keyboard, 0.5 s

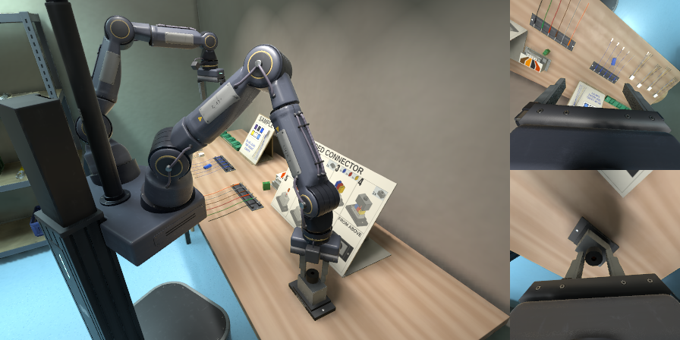R 124 581 547, 0 100 0, 94 0 -35, 40. L -189 301 1260, 0 100 0, -81 0 59, 110. Base. Camera 669, -2 46 89, 100 4 0

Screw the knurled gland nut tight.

R> a1 q59
